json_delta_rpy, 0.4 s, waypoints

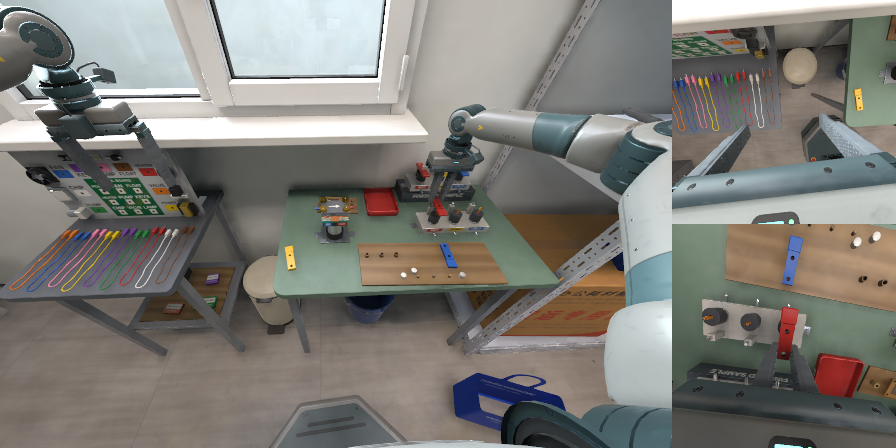R 698 -424 110, 0 0 -100, 7 100 0, 23. L 626 394 293, 0 0 -100, 0 -100 0, 128. Base. Camera 137 -10 592, 70 -9 -71, -12 -99 0

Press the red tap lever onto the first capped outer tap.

{"right": {"position": {"x": -0.1, "y": 0.3, "z": -10.4}, "grip": 0.00}, "left": {"position": {"x": 0.0, "y": 0.2, "z": 0.0}, "rotation": {"roll": 0.0, "pitch": -0.1, "yaw": 0.0}}, "base": {"forward": -0.5, "left": 0.4, "turn_left": 0.0}}
